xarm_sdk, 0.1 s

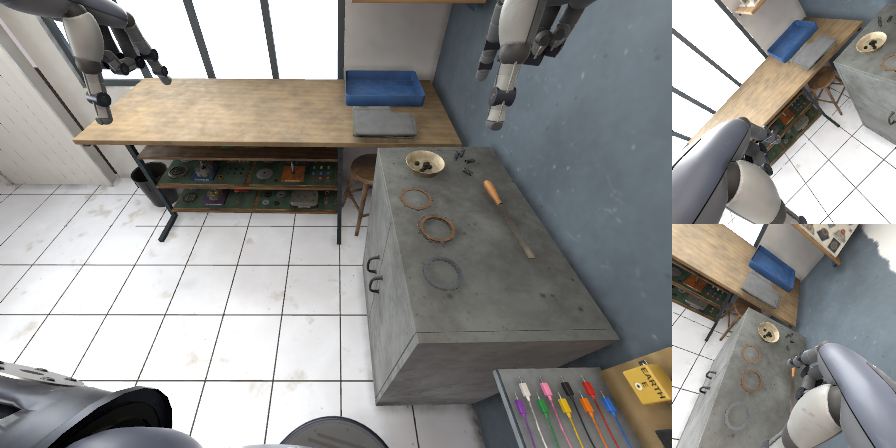R 466 -71 595, 0 0 -100, 100 0 0, 72, tips 15 -12 123, 16 105 124, 6 44 74, -10 40 66, -21 39 60. L 429 369 562, 0 0 -100, -100 0 0, 72, tips 15 12 123, 15 -105 124, 6 -44 74, -10 -40 66, -21 -39 60. Base. Head 14 49. Camera 128 19 727, 64 16 -75, 24 -97 0
right.set_servo_cartesian([466.2, -70.6, 594.8, -179.9, 0.0, 90.0])
right.set_gripper_position(637)
right.move_thumb(15.1, -12.3, 123.0)
right.move_index(15.5, 105.5, 123.8)
right.move_middle(5.9, 43.7, 74.2)
right.move_ring(-10.1, 39.8, 66.2)
right.move_little(-21.1, 38.9, 60.0)
left.set_servo_cartesian([428.9, 368.8, 562.3, 179.9, -0.1, -89.9])
left.set_gripper_position(637)
left.move_thumb(15.1, 12.3, 123.0)
left.move_index(15.5, -105.5, 123.8)
left.move_middle(6.1, -43.8, 74.1)
left.move_ring(-9.7, -39.7, 66.5)
left.move_little(-21.0, -38.9, 60.1)
base.move(0.0, 0.0, 0.0)
head.move(13.8, 48.9)

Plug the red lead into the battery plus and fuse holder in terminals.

right.set_servo_cartesian([464.4, -71.3, 595.7, -180.0, -0.1, 90.0])
right.set_gripper_position(635)
right.move_thumb(14.9, -12.0, 123.1)
right.move_index(15.7, 105.6, 124.2)
right.move_middle(5.9, 43.7, 74.1)
right.move_ring(-10.3, 40.1, 66.1)
right.move_little(-20.8, 38.8, 60.1)
left.set_servo_cartesian([427.4, 367.8, 563.2, 180.0, 0.0, -89.9])
left.move_thumb(15.0, 12.0, 123.1)
left.move_index(15.7, -105.6, 124.2)
left.move_middle(6.1, -43.8, 74.0)
left.move_ring(-9.8, -39.7, 66.2)
left.move_little(-20.7, -38.8, 60.1)
base.move(-1.3, 0.0, -4.9)
